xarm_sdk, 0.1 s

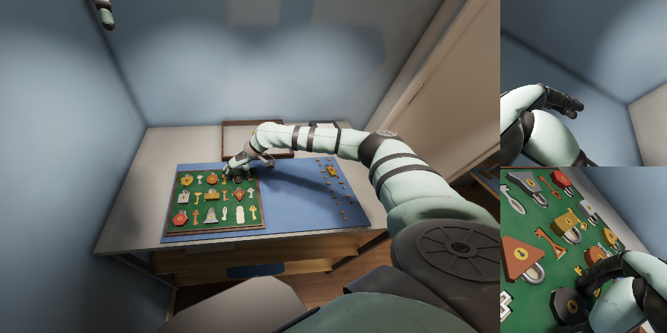R 501 -159 34, 0 0 -100, 27 96 0, 48, tips 12 10 104, 20 71 105, 5 71 105. L 479 27 515, 13 15 -98, -98 -10 -15, 81, tips 13 10 103, 18 -89 104, 3 -90 105. Base. Head -22 45. Camera 110 -32 563, 60 -27 -76, -38 -93 3
right.set_servo_cartesian([500.6, -158.7, 33.9, -179.9, -0.2, 164.6])
right.set_gripper_position(509)
right.move_thumb(12.2, 10.3, 104.4)
right.move_index(19.8, 71.1, 105.4)
right.move_middle(5.2, 71.1, 104.9)
left.set_servo_cartesian([479.1, 26.6, 515.2, -171.5, 7.5, -82.8])
left.set_gripper_position(850)
left.move_thumb(12.7, 10.3, 103.3)
left.move_index(17.8, -89.0, 104.3)
left.move_middle(3.4, -89.5, 105.2)
base.move(0.0, 0.0, 0.0)
head.move(-22.2, 44.7)

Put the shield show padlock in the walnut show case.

right.set_servo_cartesian([500.8, -158.6, 33.5, -179.9, -0.2, 164.6])
right.set_gripper_position(496)
right.move_thumb(13.2, 12.4, 104.4)
right.move_index(19.8, 71.2, 104.4)
right.move_middle(5.8, 72.3, 104.9)
left.set_servo_cartesian([479.5, 26.7, 515.2, -171.5, 7.4, -82.8])
